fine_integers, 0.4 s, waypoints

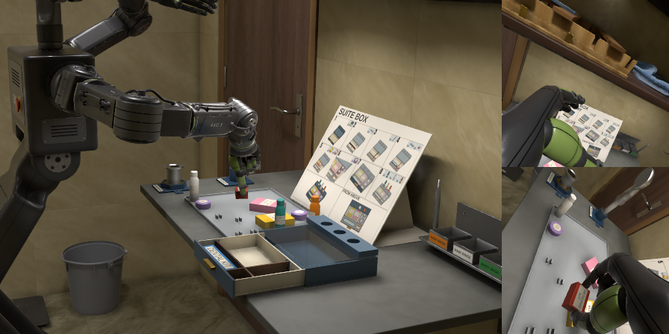R 403 -335 110, 15 -5 -99, 38 92 1, 22, tips 15 21 124, 15 70 125, 7 45 63, -10 42 56, -22 41 51. L 369 -123 549, 29 -87 -39, -95 -31 -2, 96, tips 15 12 123, 21 -106 124, 4 -106 125, -13 -107 122, -28 -104 102. Camera -328 -1829 598, 44 86 -25, 89 -45 2
40308,-33519,11004,5802,29294,-346,2176,1512,2081,12429,1530,7041,12532,667,4473,6310,-1020,4219,5634,-2170,4124,5118,36893,-12311,54942,17664,-13071,11891,9600,1502,1195,12310,2112,-10563,12425,399,-10616,12531,-1257,-10692,12153,-2815,-10436,10223

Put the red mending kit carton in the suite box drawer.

33847,-46363,11794,3819,29719,-492,633,1607,3291,12221,1616,5904,12335,668,4482,6312,-1057,4251,5594,-2134,4124,5112,36908,-12311,54937,17659,-13064,11905,9600,1500,1195,12310,2112,-10563,12425,399,-10616,12531,-1258,-10692,12153,-2816,-10435,10223
